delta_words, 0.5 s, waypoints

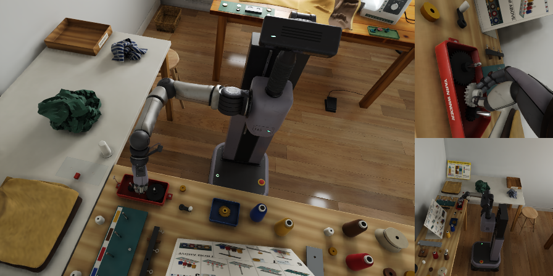R -210 912 363, -27 96 -10, 27 -2 -96, 15, tips 12 25 105, 19 54 104, 6 51 105, -8 36 48. Base. Camera 1728, 5 83 55, 100 -6 0

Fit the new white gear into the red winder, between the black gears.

R left 1 down 15 close 15t501507498i500500500m499494497r500500499 B500500500
